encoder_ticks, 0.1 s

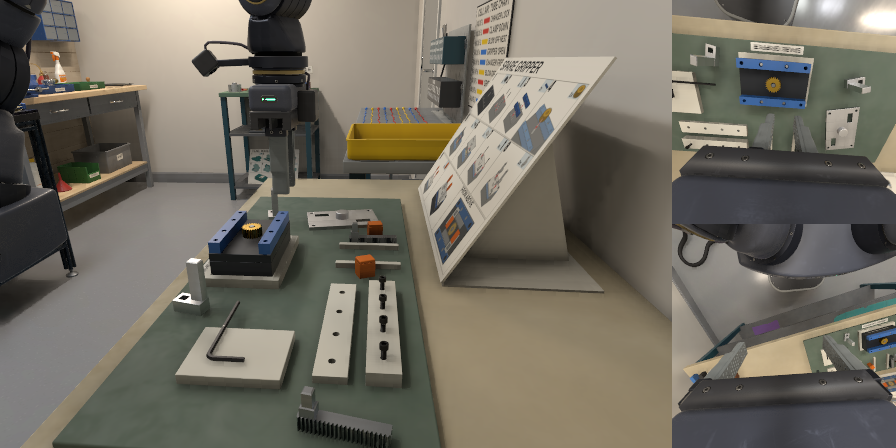R joints -48 -4 -9 113 -16 84 43, 273 -121 320, 0 0 -100, 0 100 0, 110. L joints 6 28 -3 100 -24 51 19, 459 288 119, -1 -1 -100, -21 98 0, 27. Torso joints 535. Base. Camera 693 -207 266, -29 89 -36, 95 31 -1
1501,2006,1948,3335,1866,3003,2537,110,2117,2371,2019,3190,1777,2631,2266,27,535,0,0,2048

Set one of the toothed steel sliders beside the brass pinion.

1501,2005,1949,3335,1866,3003,2537,110,2160,2442,2013,3044,1799,2680,2221,22,535,0,0,2048
